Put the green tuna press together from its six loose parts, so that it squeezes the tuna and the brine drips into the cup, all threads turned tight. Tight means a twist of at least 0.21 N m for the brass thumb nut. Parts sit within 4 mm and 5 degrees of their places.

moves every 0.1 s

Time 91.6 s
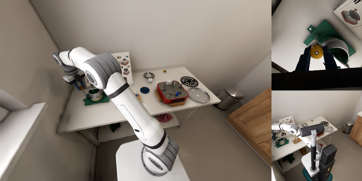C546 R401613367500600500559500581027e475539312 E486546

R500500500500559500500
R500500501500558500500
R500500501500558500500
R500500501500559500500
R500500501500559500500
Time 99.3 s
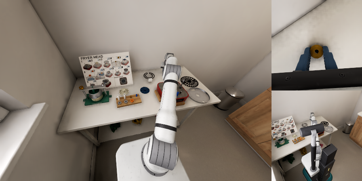C546 R585645472512592539596500471027e554575361 E486546

hold
hold
R500487500500499500500
R497474498500496500500
R488460493501491500500
R476457486500486500500
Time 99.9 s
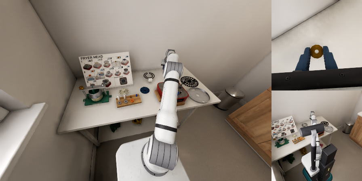C546 R582634470508591540598500479027e553569359 E486546

R462464477500483500500
R450477469500483500500
R444486465500483500500
R443488464499484500500
R444490464499484501500
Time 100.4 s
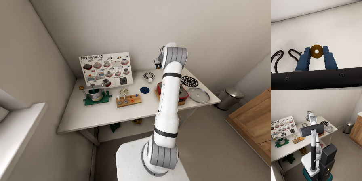C546 R556624454497591541600499509027e543545344 E486546

R443490464499484501500
R443490464499484500500
R443490464500485500500
R443490464500484500500
R443489464499484501500
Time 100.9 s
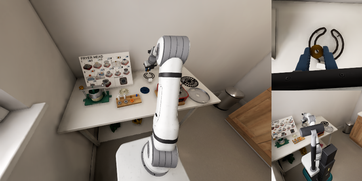C546 R527619435486591539593499536027e533530329 E486546

R443490464499484501500
R443490465499484500500
R443490464500484500500
R442490464500484500500
R443490464500484501500
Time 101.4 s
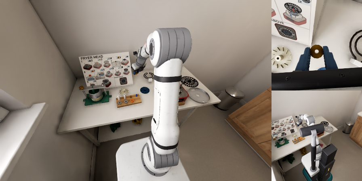C546 R498614416476591533580499560027e524522315 E486546

R443489464499484501500
R443490464499484501500
R443490464499484500500
R443490464500485500500
R443490464500484500500
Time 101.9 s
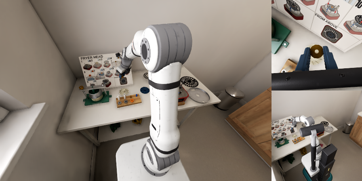C546 R469610397468592525560499580027e518518305 E486546

R443490463500484501500
R444490464499484501500
R445490465499485500500
R448490467500486500500
R459492474500488500500
